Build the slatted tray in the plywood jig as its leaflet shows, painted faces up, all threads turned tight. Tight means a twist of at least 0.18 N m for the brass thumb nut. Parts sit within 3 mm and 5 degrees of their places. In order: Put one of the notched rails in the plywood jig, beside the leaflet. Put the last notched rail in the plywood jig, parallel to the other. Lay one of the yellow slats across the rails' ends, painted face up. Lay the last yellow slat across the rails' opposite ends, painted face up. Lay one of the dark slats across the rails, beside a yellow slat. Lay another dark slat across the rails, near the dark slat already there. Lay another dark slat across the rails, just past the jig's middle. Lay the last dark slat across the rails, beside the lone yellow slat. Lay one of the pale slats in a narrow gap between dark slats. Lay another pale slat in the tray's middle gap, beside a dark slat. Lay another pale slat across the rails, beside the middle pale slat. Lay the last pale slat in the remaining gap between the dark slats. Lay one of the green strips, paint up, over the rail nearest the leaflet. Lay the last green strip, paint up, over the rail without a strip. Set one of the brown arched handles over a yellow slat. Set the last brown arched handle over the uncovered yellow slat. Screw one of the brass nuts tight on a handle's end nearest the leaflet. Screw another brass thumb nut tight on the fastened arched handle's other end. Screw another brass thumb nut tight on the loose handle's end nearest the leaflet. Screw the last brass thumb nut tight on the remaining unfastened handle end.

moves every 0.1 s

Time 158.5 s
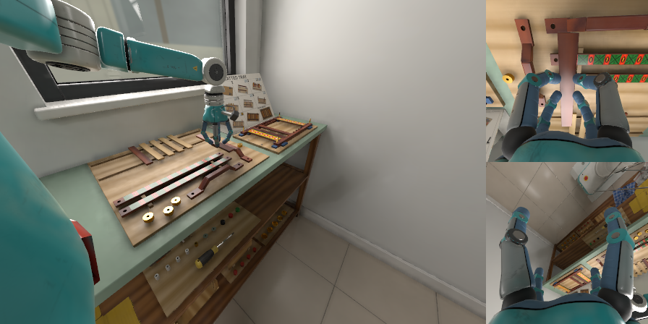C532 R576483283501600500426500567126t500427623i572500623m500572623r428500623e606458224 L482558379501600501505500400029t500521622i521500622m500479623r478500623e423491339 E542532

B556500499
B561500499
B565500499
B569500499
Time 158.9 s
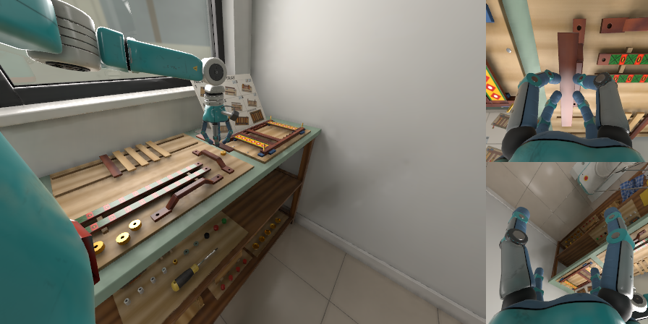C532 R576483283500600500426500567126t500427623i572500623m500572623r428500623e606458224 L482558379500600500505500400029t500521622i521500622m500479623r478500623e423491338 E542532

B571500499
B571500499
B571500499
B569500499
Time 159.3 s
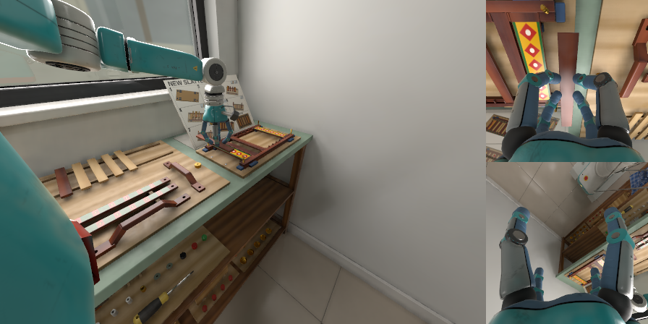C532 R576483283500600500426500567126t500427623i572500623m500572623r428500623e606458224 L482558379500600500505500400029t500521622i521500622m500479623r478500623e423491338 E542532

B566499499
B563499499
B558499501
B551499502
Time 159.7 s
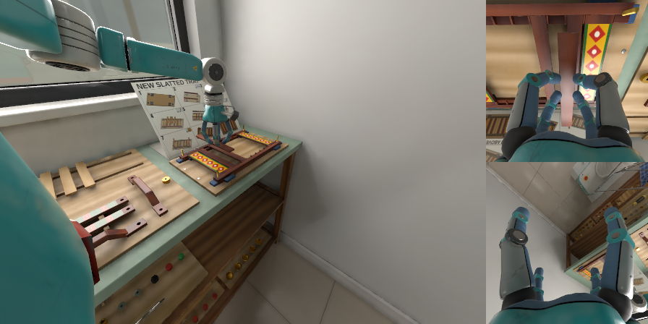C532 R576483283500600500426500567126t500427623i572500623m500572623r428500623e605458223 L482558379500600500505500400029t500521622i521500622m500479623r478500623e422490338 E542532

B544500502
B536500502
B528500502
B519500502
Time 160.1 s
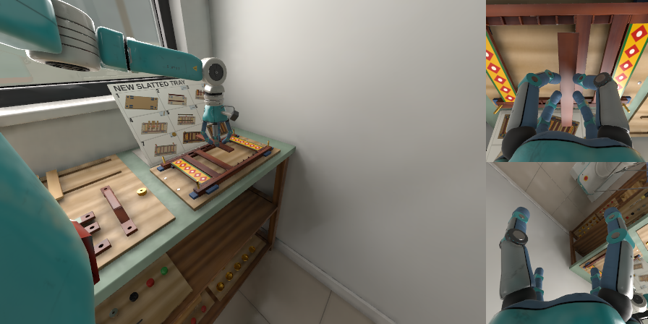C532 R576483283500600500426500567126t500427623i572500623m500572623r428500623e605458223 L482558379500600500505500400029t500521622i521500622m500479623r478500623e422490338 E542532

B510500502
hold
hold
hold
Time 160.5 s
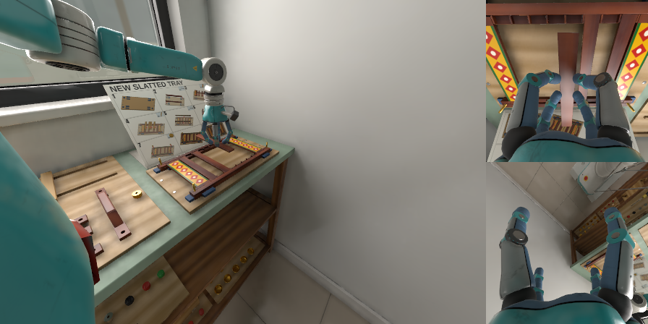C532 R576483283500600500426500567126t500427623i572500623m500572623r428500623e606458224 L482558379500600500505500400029t500521622i521500622m500479623r478500623e423491338 E542532

hold
hold
hold
L500498499
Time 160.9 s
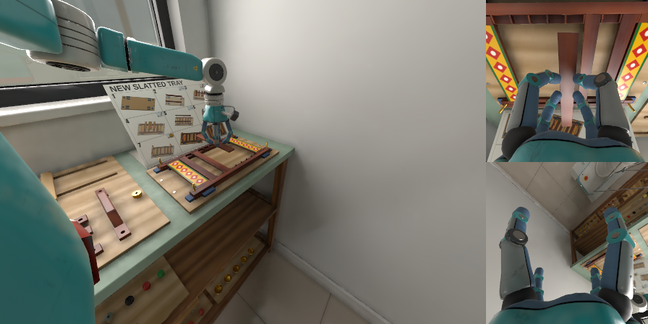C532 R576483283500600500426500567126t500427623i572500623m500572623r428500623e606458224 L482558379500600500505500400029t500521622i521500622m500479623r478500623e423491338 E542532

L504498501
L510499504
L519500507
L525503510500499500500
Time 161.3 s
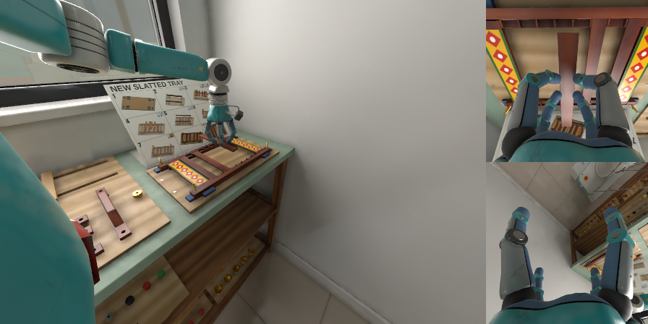C532 R576483283500600500426500567126t500427623i572500623m500572623r428500623e606458224 L485558380500600500505500400029t500521622i521500622m500479623r478500623e428492339 E542532

L522514508
L514523504
L506521502
L500513500
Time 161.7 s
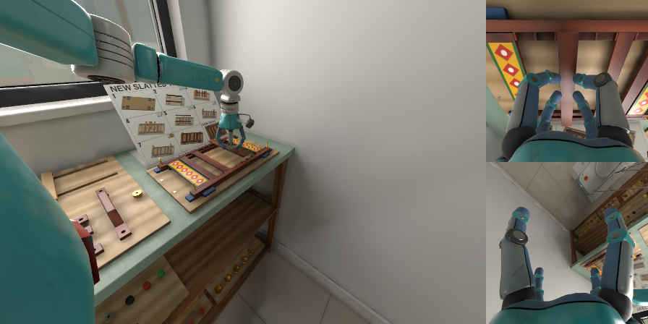C532 R576483283500600500426500567126t500427623i572500623m500572623r428500623e606458224 L493566383500600500506500400029t500521622i521500622m500479623r478500623e437497339 E542532

L499505499
hold
hold
hold
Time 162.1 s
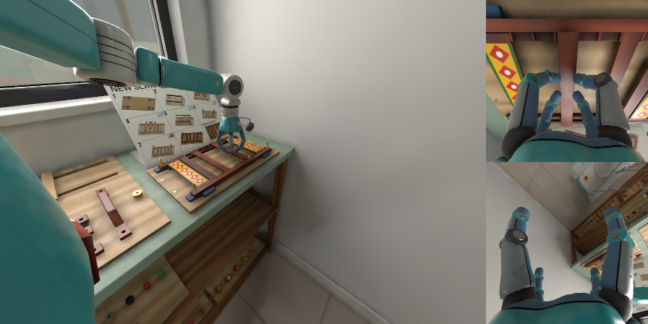C532 R576483283500600500426500567126t500427623i572500623m500572623r428500623e606458224 L493568383500600500506500400029t500521622i521500622m500479623r478500623e438497339 E542532

hold
hold
hold
L500499500
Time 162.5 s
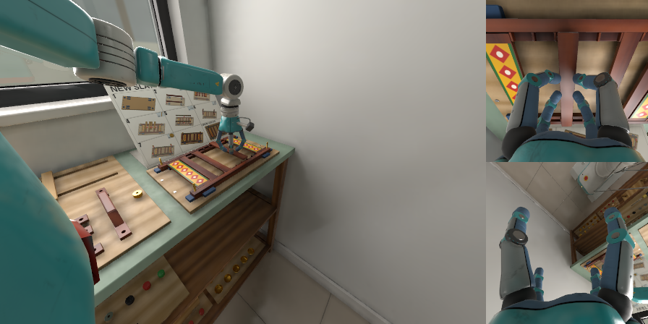C532 R576483283500600500426500567126t500427623i572500623m500572623r428500623e606458224 L493568383500600500506500400029t500521622i521500622m500479623r478500623e438497339 E542532

hold
hold
hold
L499499499
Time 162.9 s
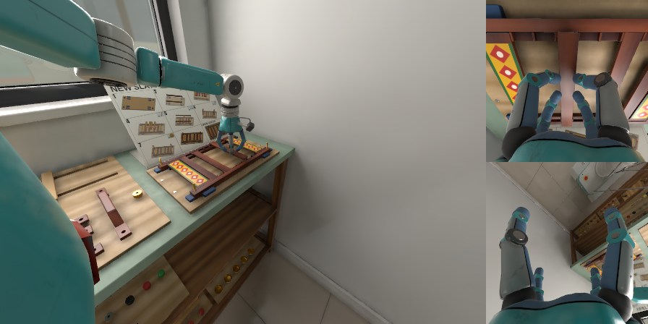C532 R576483283500600500426500567126t500427623i572500623m500572623r428500623e606458224 L493568384500600500506500400029t500521622i521500622m500479623r478500623e438497339 E542532

L498501500500499501500
L498504500501498501500
L499504499
L500504499
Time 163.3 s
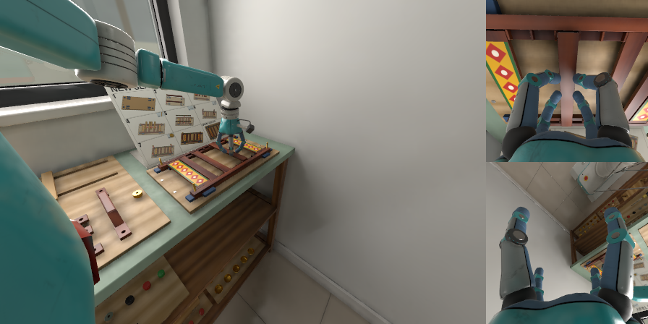C532 R576483283500600500426500567126t500427623i572500623m500572623r428500623e606458224 L493570384500600501507501400029t500521622i521500622m500479623r478500623e438498339 E542532

L500502500
L500501500
L499500499
L498499498
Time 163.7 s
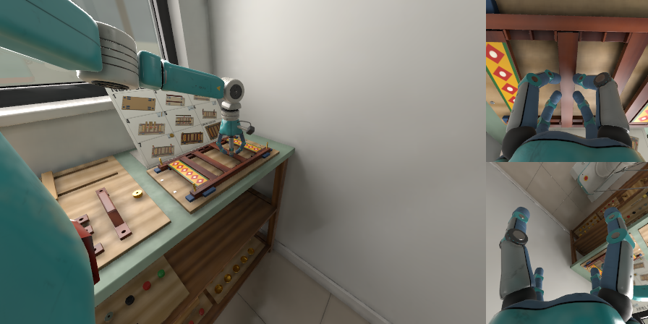C532 R576483283500600500426500567126t500427623i572500623m500572623r428500623e606458224 L493570384499600501508501400029t500521622i521500622m500479623r478500623e439499339 E542532

L499499497499500499500
L501500497
L502500499498501499500
hold
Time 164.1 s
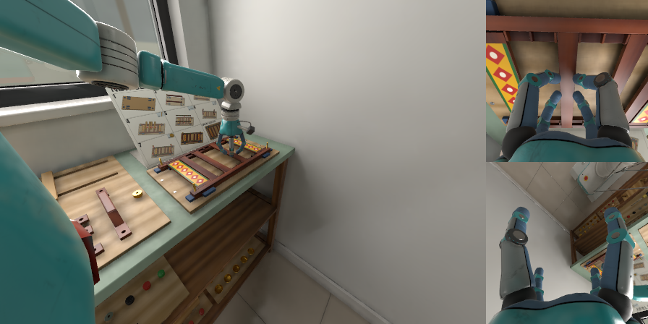C532 R576483283500600500426500567126t500427623i572500623m500572623r428500623e606458224 L493570384500600500507500400029t500521622i521500622m500478623r478500623e439499339 E542532

L500500499
L499501498500500499500
hold
L499502499
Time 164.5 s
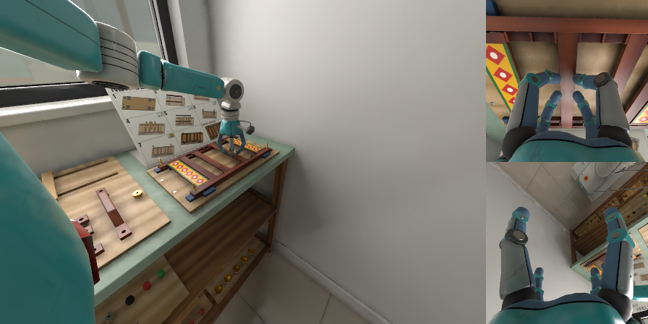C532 R576483283500600500426500567126t500427623i572500623m500572623r428500623e606458224 L493570384500600500507500400029t500521622i521500622m500478623r478500623e439499339 E542532

hold
hold
hold
L500502500499501499500
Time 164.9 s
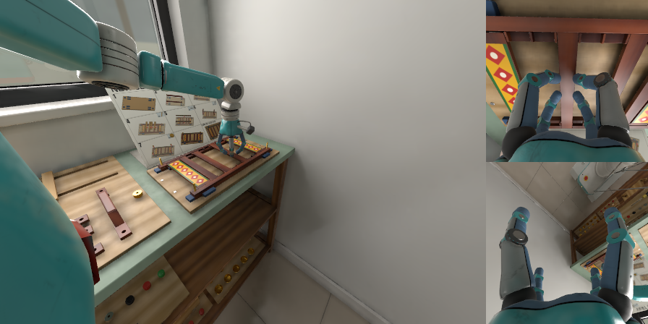C532 R576483283500600500426500567126t500427623i572500623m500572623r428500623e606458224 L493570384500600500507500400029t500521622i521500622m500479623r478500623e439499339 E542532

L501501500499501498500
L500501499499501498500
L498499497
L498498498
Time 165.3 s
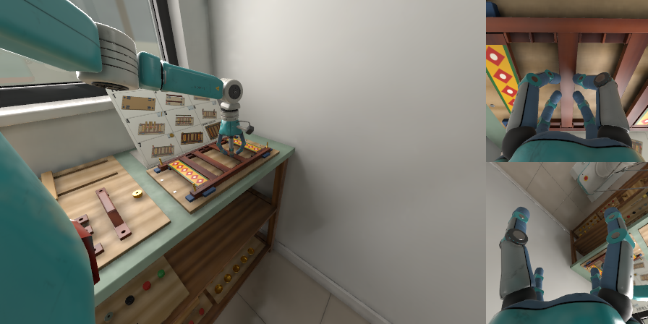C532 R576483283500600500426500567126t500427623i572500623m500572623r428500623e606458224 L493571384502600499506499400029t500521622i521500622m500479623r478500623e439499338 E542532

L500499500
L499499500
L498499499
hold
